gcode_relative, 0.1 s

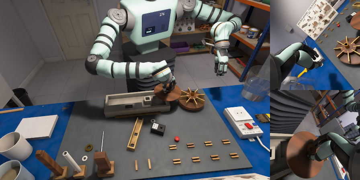R 413 -106 133, -1 0 -100, -34 94 0, 29, tips 13 20 104, 18 63 105, 3 59 105. L 481 141 197, 5 -2 -100, -92 39 -5, 16, tips 13 -25 105, 18 -54 106, 3 -54 105. Base. Camera 887 -469 650, -71 27 -66, 41 91 -7

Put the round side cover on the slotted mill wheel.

T1 G91 G1 X10.5 Y25.2 Z2.4 A-0.3 B0.0 C-1.9 S14.0
T2 G91 G1 X0.0 Y0.0 Z0.0 A0.0 B0.0 C0.0 S16.4
